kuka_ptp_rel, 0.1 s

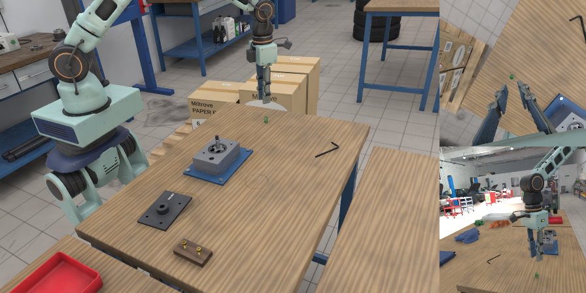R joints -42 44 2 82 -1 55 -4, 446 395 989, -1 -1 -100, 75 -66 0, 28. Torso joints 437. Base. Camera 928 -589 1477, -49 69 -53, 85 52 -11

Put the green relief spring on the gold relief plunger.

PTP_REL {A1 -0.09, A2 1.27, A3 0.02, A4 -0.04, A5 -0.08, A6 -1.23, A7 0.15}
